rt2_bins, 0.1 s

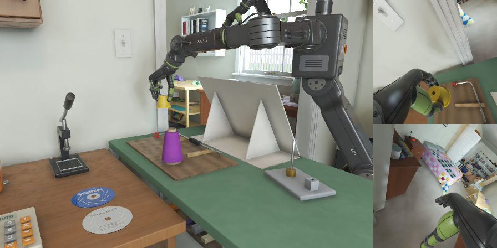R 484 -127 469, 0 0 -100, 100 0 0, 96, tips 15 -12 123, 21 106 124, 4 106 125, -13 107 122, -28 104 102. L 491 498 190, 0 0 -100, -100 5 0, 36, tips 16 -20 124, 24 -71 126, 7 -72 125, -10 -43 56, -22 -41 51. Base. Camera -180 1368 361, 53 -81 -24, -84 -54 -1

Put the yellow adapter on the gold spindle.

0 128 128 128 128 128 128 0 128 128 128 128 128 128 128 128 128 128 128 128 128 128 128 128 128 128 128 128 128 199 128 128 128 128 128 128 128 128 128 128 128 128 128 128 128 128 128 131
